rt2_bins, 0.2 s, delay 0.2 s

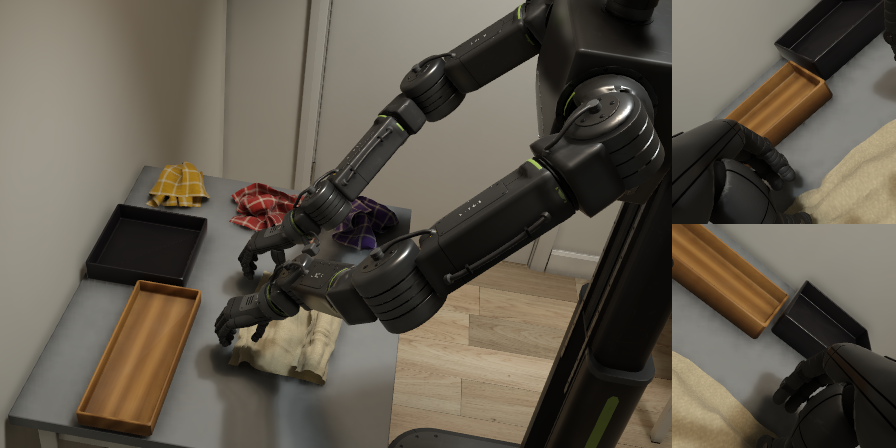R 528 -36 41, 2 8 -100, 100 -3 2, 28, tips 13 20 104, 18 60 105, 3 62 105, -11 60 102, -23 62 92. L 527 115 42, 2 -7 -100, -100 3 -2, 27, tips 13 -20 104, 17 -59 105, 3 -60 105, -10 -60 103, -23 -62 92. Base. Camera 336 1093 1111, 5 -78 -63, -98 -15 11

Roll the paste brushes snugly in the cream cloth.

0 128 128 128 128 128 128 166 128 123 129 128 131 129 128 129 129 128 128 128 128 128 128 128 128 128 128 128 128 166 128 128 128 128 128 128 128 128 128 128 128 128 128 128 128 128 128 128
